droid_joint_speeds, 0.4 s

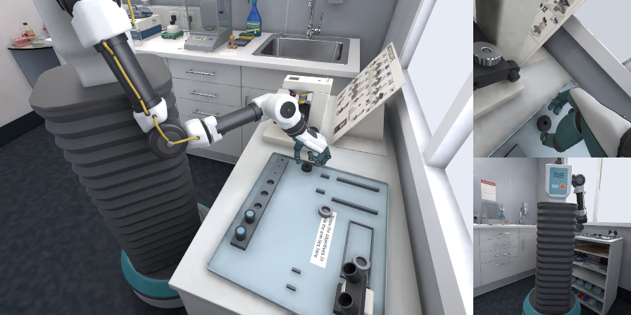R joints 7 12 92 -7 -67 33, 479 -356 863, 0 0 -100, 87 -50 0, 44, tips 15 17 124, 23 76 125, 7 77 125, -10 40 66, -22 39 60. Torso joints 448. Base. Camera 39 -802 1382, 30 70 -65, 91 -41 -3

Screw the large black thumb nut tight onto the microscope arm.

[-0.01, -0.02, -0.12, -0.03, 0.13, 0.02, 0.54, 0.000, 0.000, 0.000, 0.000, 0.000, 0.000, 0.000, 0.000, 0.000, 0.000, 0.000, 0.000, 0.000, 0.000, 0.000, 0.000, 0.000, 0.000, 0.000]
